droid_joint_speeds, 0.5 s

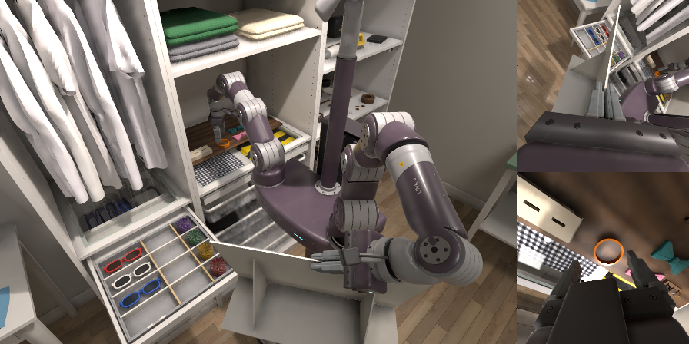R joints 101 46 14 67 0 52 -57, -42 -692 140, -1 -2 -100, -70 -71 2, 86. L joints 50 -9 31 81 -138 -105 -89, 326 284 462, 23 -72 -65, -70 -59 40, 7. Torso joints 805. Base. Camera 614 481 959, -47 -62 -63, -78 63 -4

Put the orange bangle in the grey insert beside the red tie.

[0.04, 0.29, -0.02, -0.21, 0.00, 0.01, -0.02, 0.08, 0.00, 0.00, 0.00, 0.00, 0.00, 0.00, 0.00, 1.00, 0.000, 0.000, 0.000, 0.000]
